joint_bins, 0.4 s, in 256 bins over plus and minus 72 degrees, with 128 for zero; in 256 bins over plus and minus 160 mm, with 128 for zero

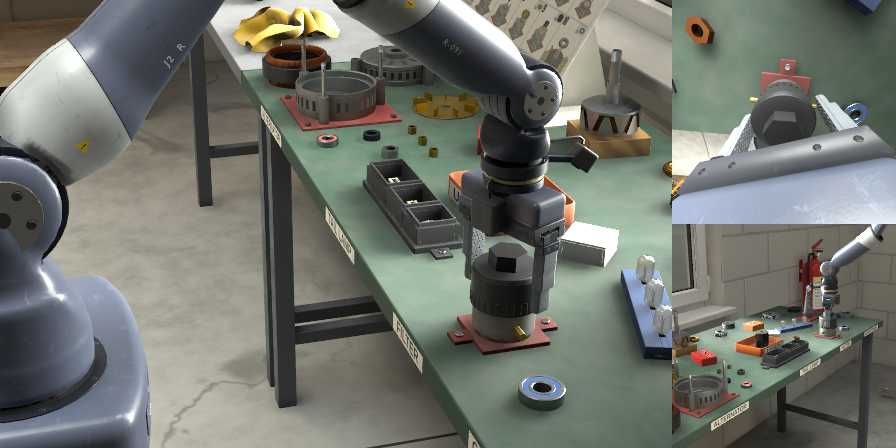R joints -11 54 73 0 52 168, 580 106 63, 0 1 -100, 40 -92 -1, 88. Torso joints 462. Camera 121 -892 649, 23 87 -43, 97 -26 0

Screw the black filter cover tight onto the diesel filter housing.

128 128 128 127 129 78 204 128
